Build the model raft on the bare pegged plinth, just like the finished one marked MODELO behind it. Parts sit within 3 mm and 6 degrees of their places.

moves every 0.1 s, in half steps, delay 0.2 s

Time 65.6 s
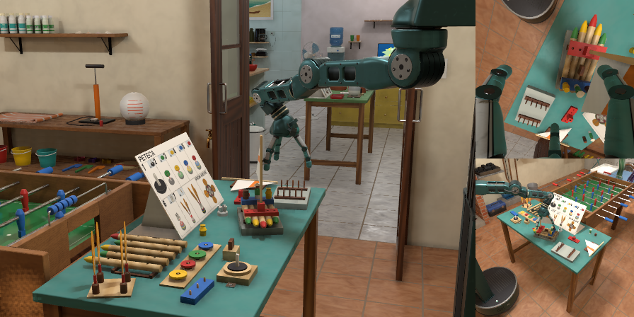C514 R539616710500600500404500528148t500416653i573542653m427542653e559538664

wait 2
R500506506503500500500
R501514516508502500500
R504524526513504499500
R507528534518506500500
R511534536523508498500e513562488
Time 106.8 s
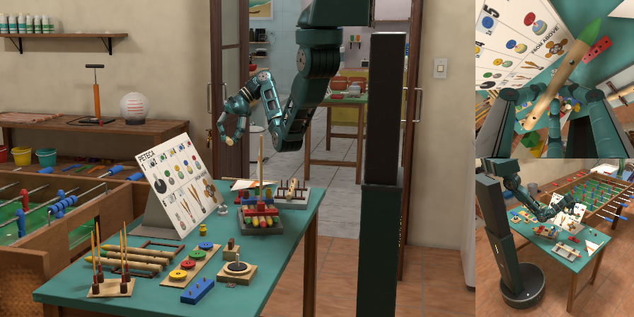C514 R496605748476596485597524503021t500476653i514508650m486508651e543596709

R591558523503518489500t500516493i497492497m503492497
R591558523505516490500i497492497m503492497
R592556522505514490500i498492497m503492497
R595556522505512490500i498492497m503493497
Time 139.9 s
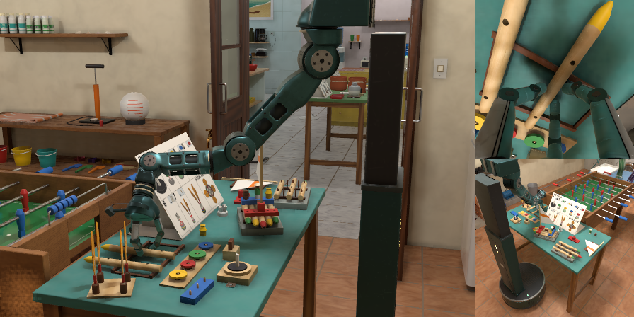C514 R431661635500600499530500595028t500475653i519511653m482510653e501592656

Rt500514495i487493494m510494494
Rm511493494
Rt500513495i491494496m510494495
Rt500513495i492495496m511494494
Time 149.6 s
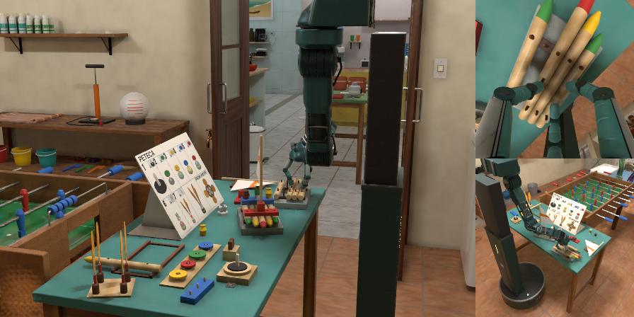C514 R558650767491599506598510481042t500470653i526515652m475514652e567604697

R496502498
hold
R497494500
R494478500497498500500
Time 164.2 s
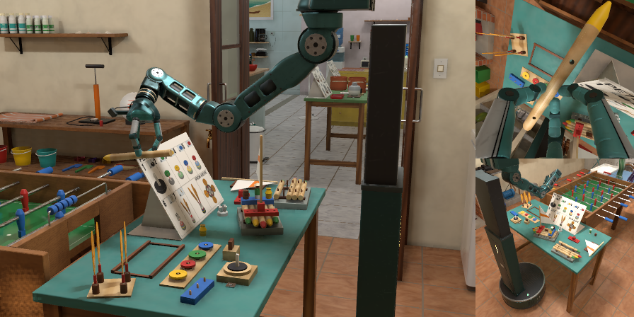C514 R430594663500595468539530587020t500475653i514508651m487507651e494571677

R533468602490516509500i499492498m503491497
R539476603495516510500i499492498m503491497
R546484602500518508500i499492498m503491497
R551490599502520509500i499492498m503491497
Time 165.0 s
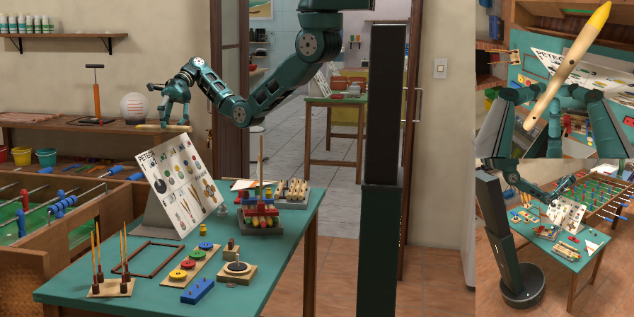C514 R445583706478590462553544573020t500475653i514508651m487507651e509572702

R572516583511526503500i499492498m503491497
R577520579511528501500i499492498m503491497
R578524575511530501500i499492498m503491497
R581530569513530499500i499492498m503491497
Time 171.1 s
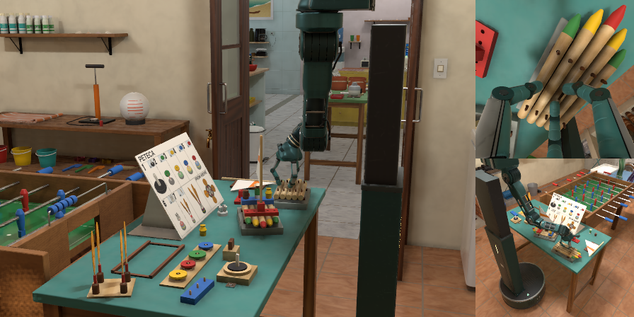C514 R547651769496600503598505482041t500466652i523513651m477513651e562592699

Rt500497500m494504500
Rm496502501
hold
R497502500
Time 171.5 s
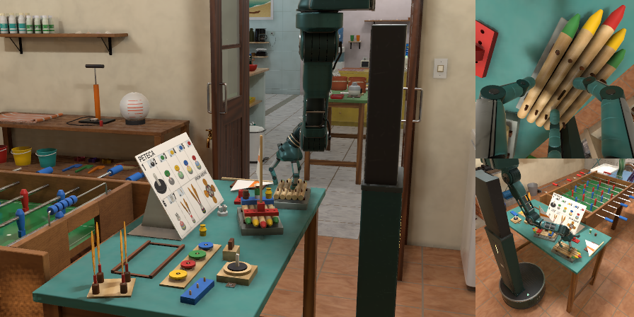C514 R548651770496600502598505482071t500455652i537522653m462522652e562592699

hold
R497502500
hold
R497502500
hold
R497500500
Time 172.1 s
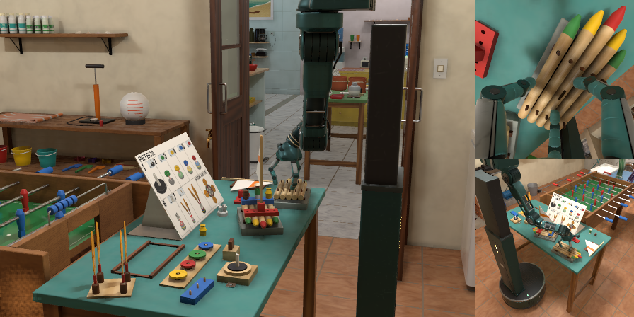C514 R547651770496600502598505482072t500456652i538522653m461523653e562592699

R493486495499498501500
R485468492496498504500
R467448484488496508500m501499500
R449438476479492513500
R431434471474488513500
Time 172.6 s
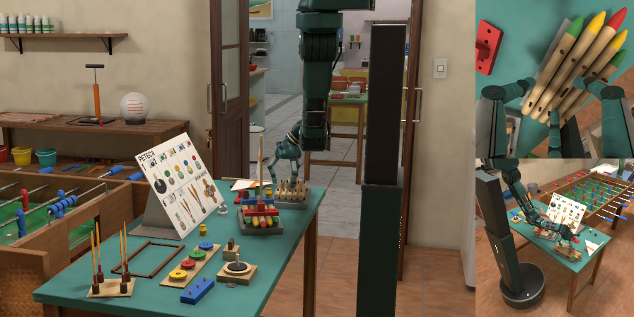C514 R546648769495600501598505483072t500456652i538522653m460523653e561592699

R418436469474484510500
R408438467475482509500
R405444467478480506500
R404448465481478503500
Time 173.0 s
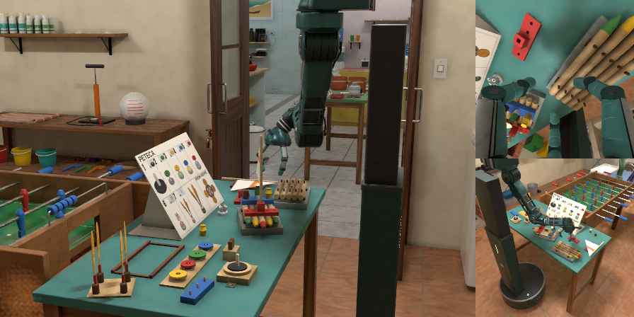C514 R532634762488598484599510489072t500456652i538522653m461522653e558590704

R403454464482478500500
R400458461483478499500
R400460458486478499500
R400464455489478497500
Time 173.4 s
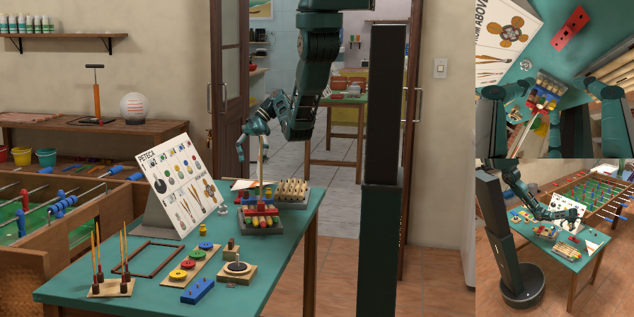C514 R512623754490594469599512503072t500456652i538522653m461522653e548585710

R401468450490478495500
R402470443493478495500
R407472439495478494500
R409474434498480491500
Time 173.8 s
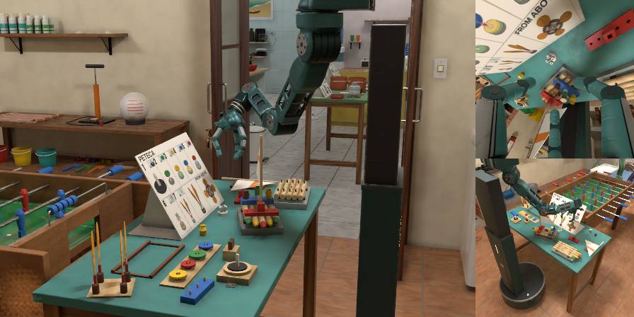C514 R492615744499591459598509518072t500456652i538522653m461522653e535580712

R412476429498480491500
R415480423502480490500
R421482418505482490500
R425484411509482489500
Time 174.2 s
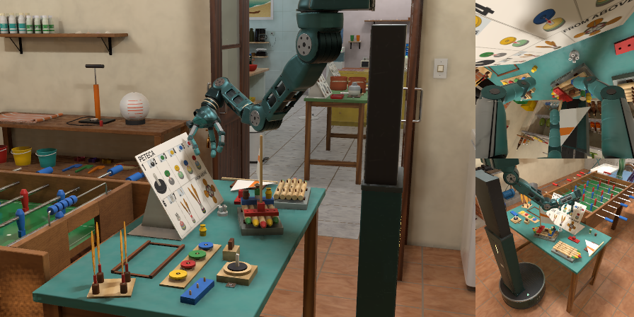C514 R473610730511590458594504533072t500456652i538522653m461522653e522576709

R433486404512482489500
R442492399518484490500
R449496395522486491500
R460502390524486494500
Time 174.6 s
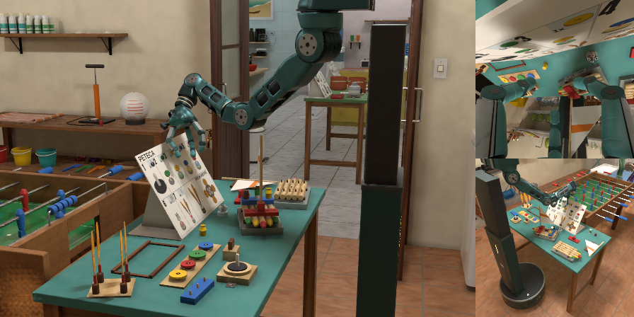C514 R458607711524591466589494546072t500456652i538522653m461522653e509574700

R471508387526486496500
R485516385526486499500
R496522385521484503500
R506530390515478505500
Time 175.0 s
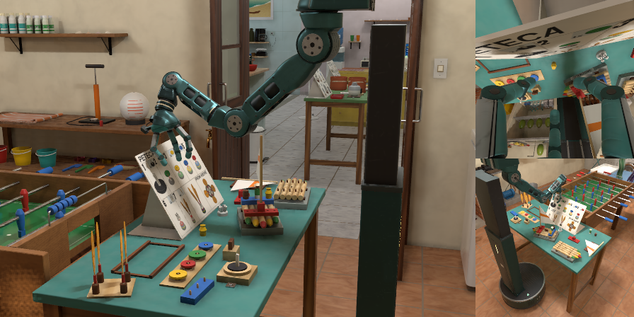C514 R450607689531594485583481553072t500456652i538522653m461522653e502577683

R511536393508474506500
R515542395501470504500
R518544395496468504500
R520546396493466504500
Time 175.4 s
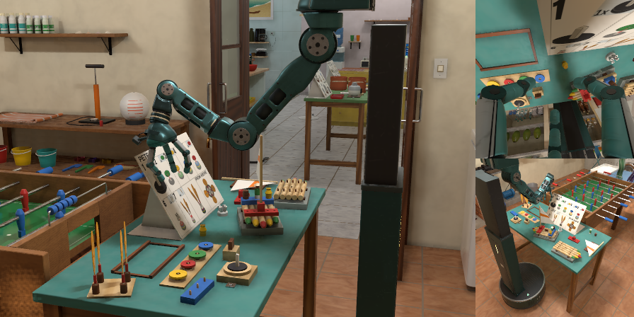C514 R451613666529596502575476562072t500456652i538522653m461522653e506584667

R521546398490464504500
R524546398490464504500
R524546398487464504500
R524546398488466505500
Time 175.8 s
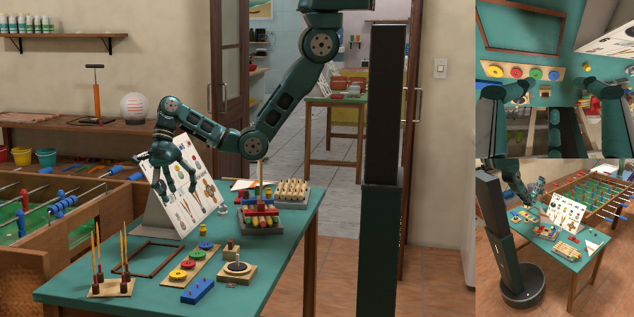C514 R455623644526597505558481579072t500456652i538522653m461522653e512589658

R524544398488468505500
R527544398488468508500
R528544399490468509500
R531544400490468509500
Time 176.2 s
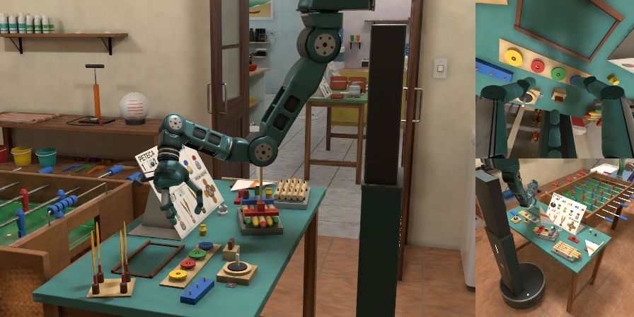C514 R461632623522598504536489592072t500456652i538522653m461522653e517591651

R531544400491470511500
R534544400492470512500
R535542401495470515500
R535540407495472515500
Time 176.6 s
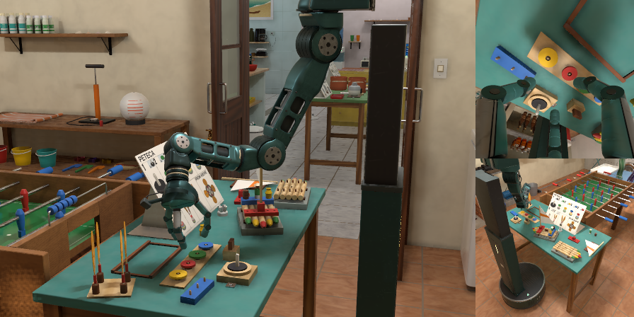C514 R467642602515599501515496599072t500456652i538522653m461522653e521592644

R533536417496474514500
R526528433498480513500
R519520453498486510500
R510510475
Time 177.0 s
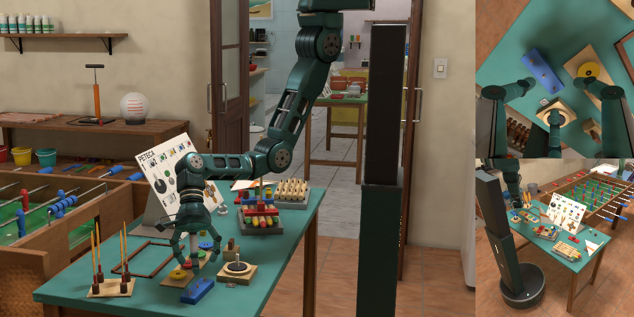C514 R474650582505600501494499600072t500456652i538522653m461522653e525592637

R503502492499498501500
hold
hold
hold
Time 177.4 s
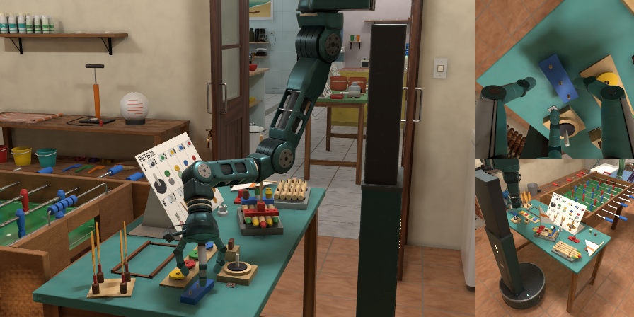C514 R477653576500600501487499599072t500456652i538522653m461522653e526592634

hold
hold
R500516503
R500532503499500501500
R500542503
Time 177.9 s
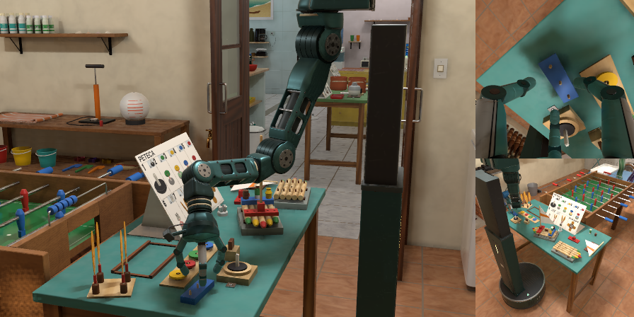C514 R477653576500600500487500599072t500456652i538522653m461522653e526592634

R500540503
R501534501
R500526500
R500516500
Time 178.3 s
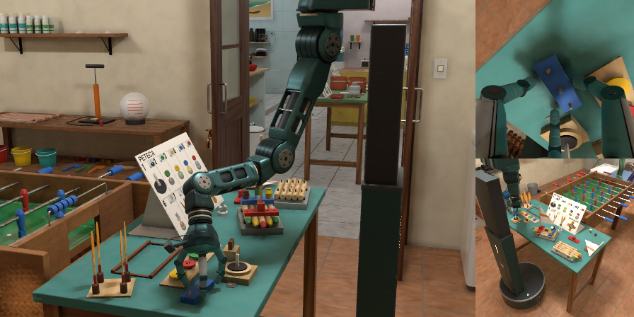C514 R477662576500600500487500599072t500456652i538522653m461522653e526592634

hold
hold
hold
hold
hold
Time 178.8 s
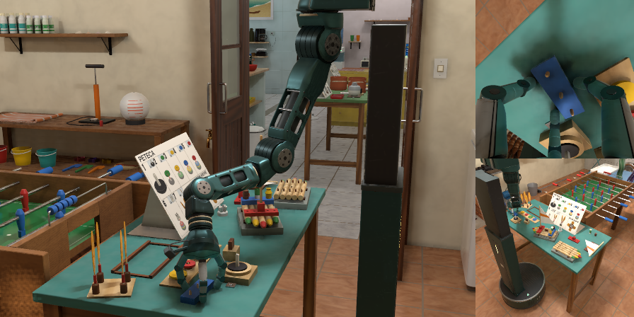C514 R477664576500600500487500599072t500456652i538522653m461522653e526592634

hold
Rt500505500i495497500m505497500
hold
Rt500505500
Rt500505500i495497500m505497500
Rt500505500i495497500m505497500
Rt500505500i495497500m505497500
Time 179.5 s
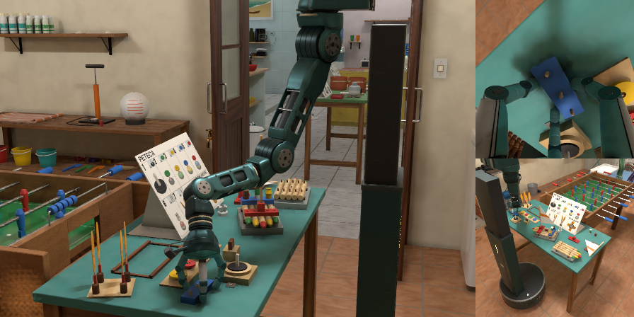C514 R477664576500600500487500599062t500460653i534519653m465520653e526592634

Rt500502500i499500500m506497500
Rt500499500m506497499
Rt500499500m506496499
Rt500504499i494497498m504497498
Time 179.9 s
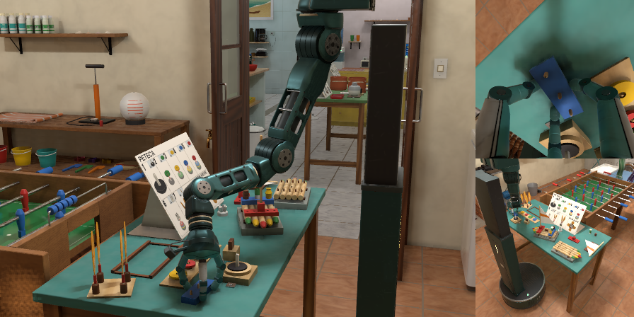C514 R477664576500600500487500599055t500465653i532518653m469518653e526592634

Rt500509498i488493497m509495497
Rt500513496i483490494m513492494
Ri483490494m513492495
hold
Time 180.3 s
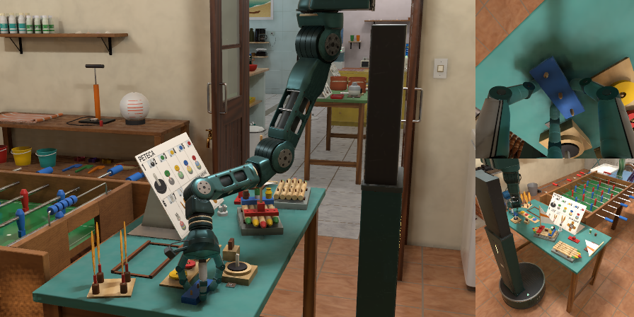C514 R477664576500600500487500599051t500466652i532518653m474515652e526592634

hold
R500480500
R500460500
R500446500
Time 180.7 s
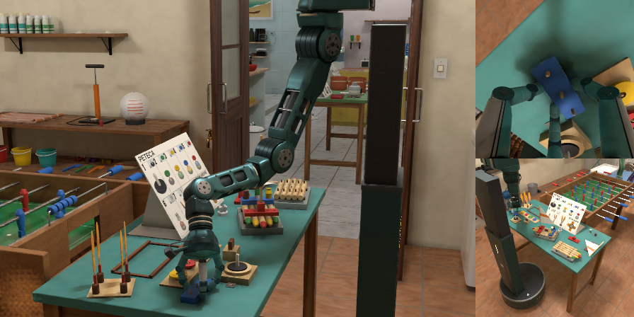C514 R477664576500600500487500599044t500473650i533519653m478513651e526592634

R500446500
R500464500
hold
hold
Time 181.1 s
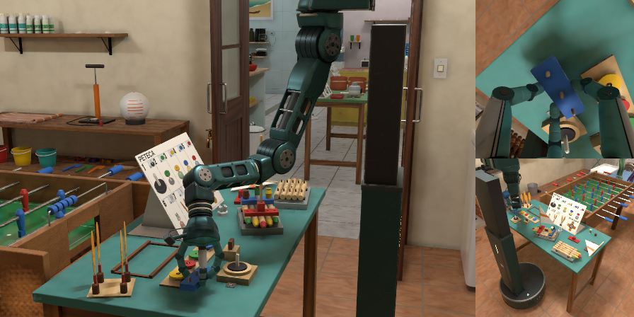C514 R477655576499600499487501599044t500473650i533519653m478513651e527593635

hold
R487492512501496504500
R473482527502492509500
R458472546502486514500
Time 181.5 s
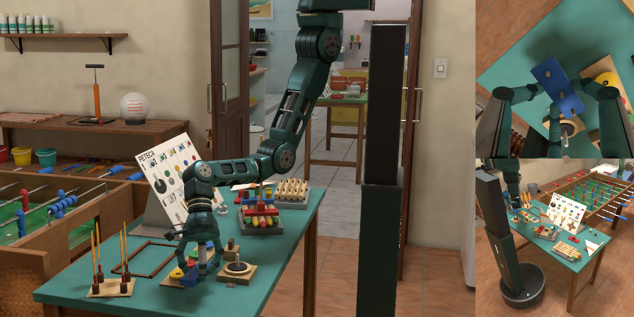C514 R477653576499600500487500599044t500473650i533519653m478513651e527593635

R447466558502482517500
R441458569505476520500
R438452575505474520500
R436450579506470519500
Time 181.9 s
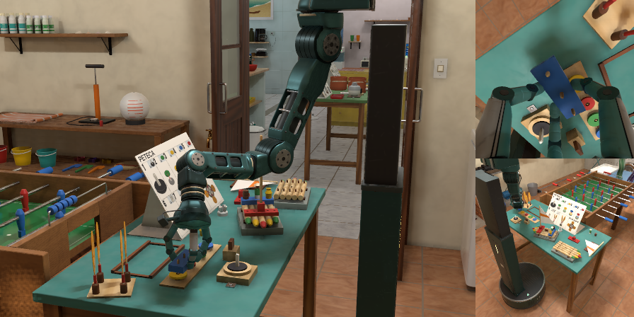C514 R467647586489599500477497597044t500473650i533519653m478513651e526593638

R435450577506468516500
R432450574505468514500
R430450571501468513500
R426452570498472515500
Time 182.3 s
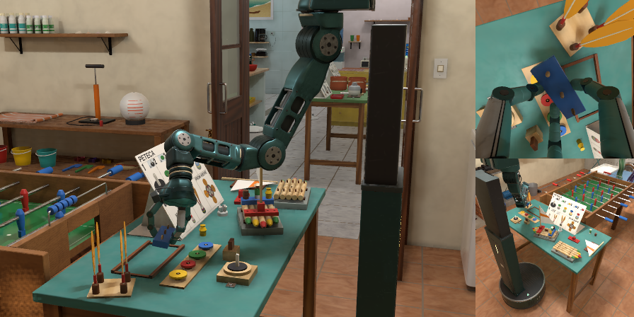C514 R453636602475597499457490590044t500473650i533519653m478513651e520592643

R424452568498474518500
R426450570496478522500
R428450570495480524500
R434450573496482525500
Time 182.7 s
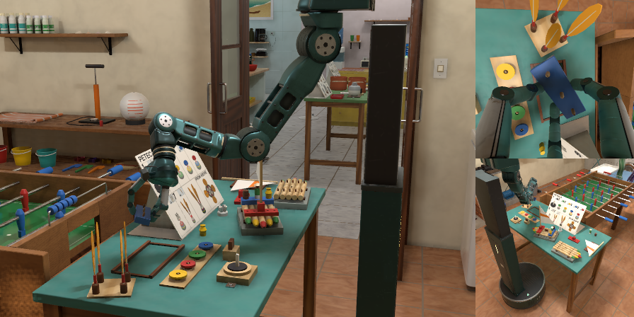C514 R437626616465593491441485579044t500473650i533519653m478513651e510587648

R438448577499484528500
R443448581498484531500
R448448582500486533500
R453448585503486533500
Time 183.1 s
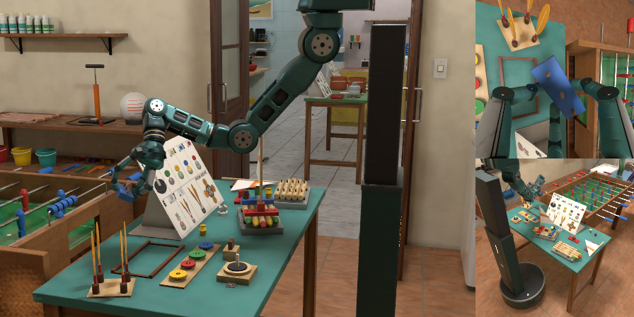C514 R422615631449584482435476572044t500473650i533519653m478513651e503582656

R459446588505486533500
R465446593507486532500
R472448595510486532500
R479448597511488530500
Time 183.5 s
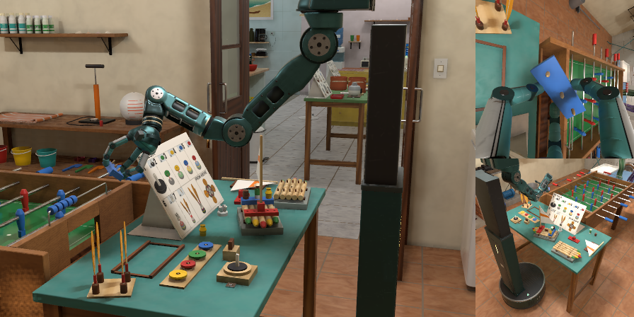C514 R412604649433571477435460564044t500473650i533519653m478513651e500580665

R486450598513488532500
R493452600515488532500
R499454603518486529500
R506456602520486528500
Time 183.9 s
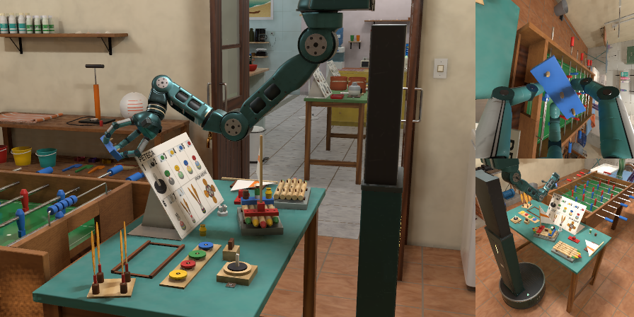C514 R407593670421556474441441554044t500473650i533519653m478513651e500577675

R514460603523488528500
R523466603526488525500
R530468602529488523500
R539474603529486520500
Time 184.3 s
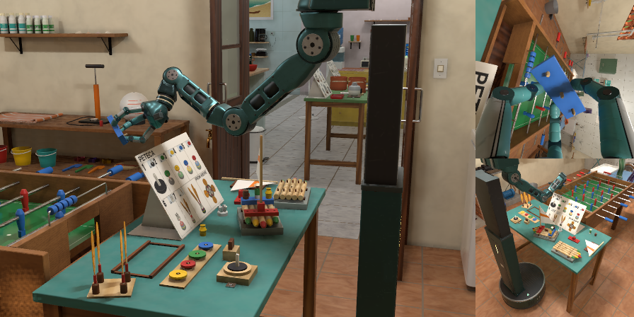C514 R408583691413542473450422539044t500473650i533519653m478513651e502575686

R547482600532486517500
R553490598533488513500
R559496592533488510500
R565504590534488505500
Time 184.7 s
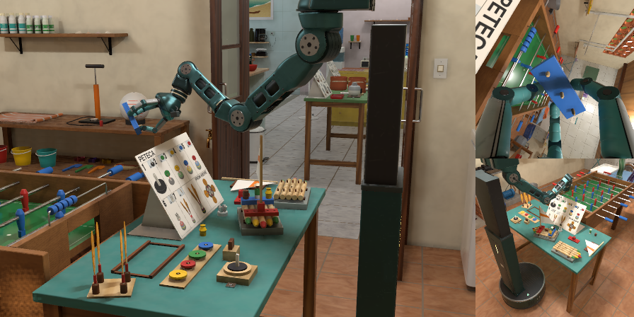C514 R416578713411535472460410516044t500473650i533519653m478513651e506574696

R571512584534488502500
R575520580533488497500
R580528574532490493500
R581534567529490490500
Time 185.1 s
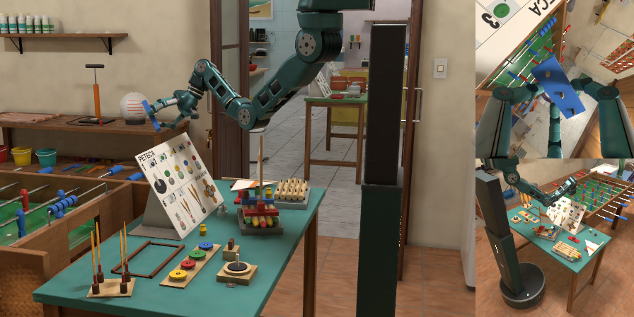C514 R430580732412538473463408490044t500473650i533519653m478513651e513574704

R582540561526492487500
R584544554525492483500
R587548548522492480500
R587550543518494478500
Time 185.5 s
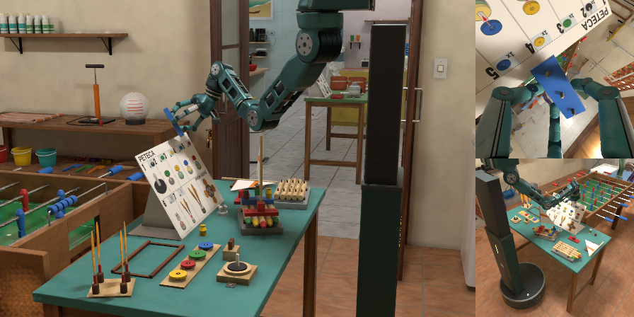C514 R447588746417550476458415469044t500473650i533519653m478513651e521576708

R589550539517496477500
R589552533515496475500
R591554529513496475500
R592556525510498472500
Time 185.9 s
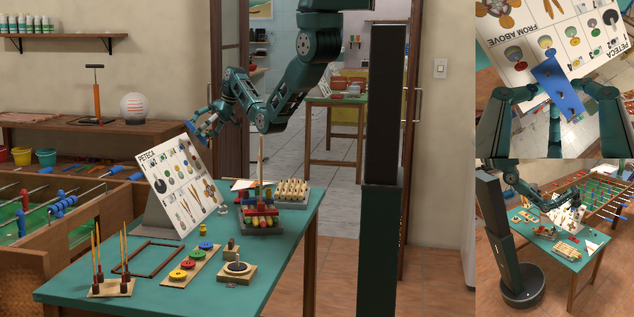C514 R466599755427565480448427455044t500473650i533519653m478513651e528579709

R592556519507500472500
R591554515507502472500
R593554511504502472500
R595554506503504470500
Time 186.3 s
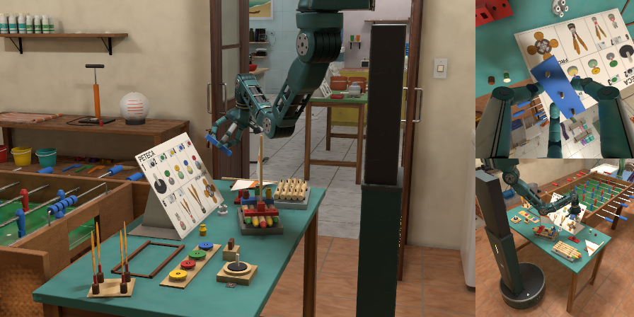C514 R483609760439577484437440450044t500473650i533519653m478513651e534583708

R595556504503506470500
R595554498502506469500
R594554494500508470500
R594554491500510470500
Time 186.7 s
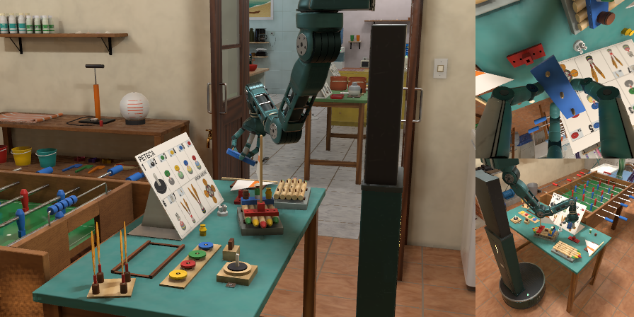C514 R506623763458590488424458451044t500473650i533519653m478513651e539587705

R596554487500512470500
R594552485502514469500
R594552482503516470500
R587548483504516472500
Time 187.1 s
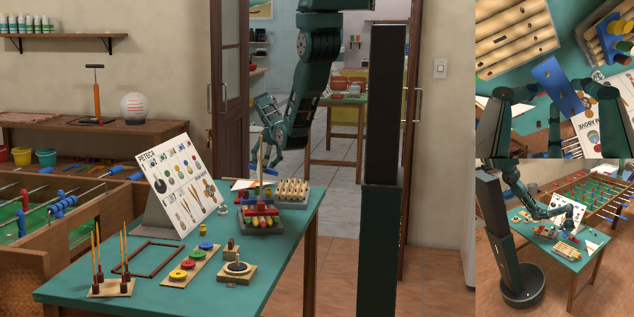C514 R527634761477597491413475457044t500473650i533519653m478513651e544591699

R576544483504516475500
R559534485505514479500
R542524489504510486500
R522512494
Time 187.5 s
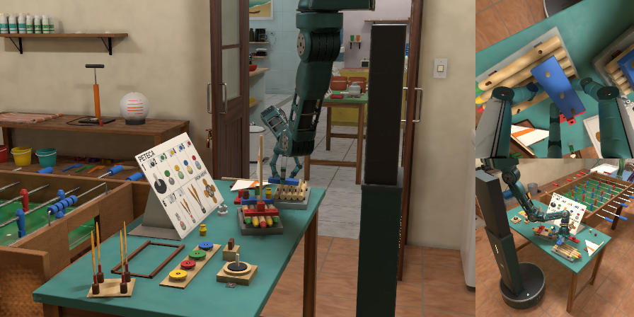C514 R545644758495600495406493467044t500473650i533519653m478513651e549595693

R507504499
R500500500501500499500
hold
hold
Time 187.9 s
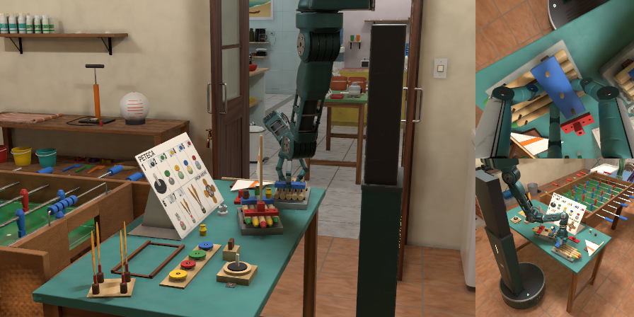C514 R549647757499600497405498470044t500473650i533519653m478513651e550596690

hold
R500500500
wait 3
R499502501497500500500
R499506501497498500500
R500510503
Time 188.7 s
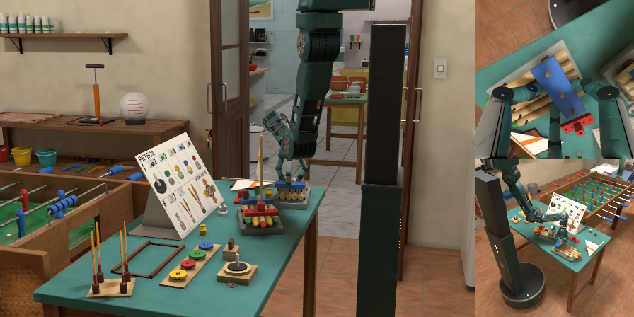C514 R549647757499600497405499470044t500473650i533519653m478513651e550596690

R500510500
R500510500
R500510500
R500510500
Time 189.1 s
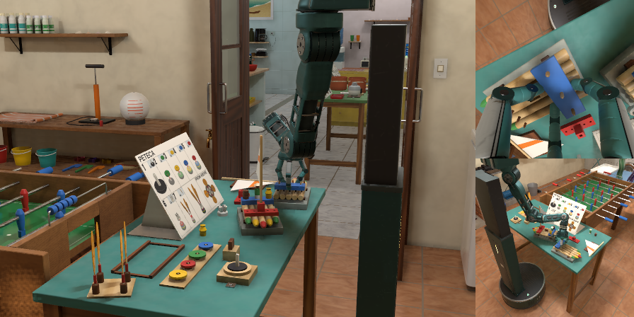C514 R549648758499600496405498469044t500473650i533519653m478513651e550596691

R500510500
R500508500
hold
hold
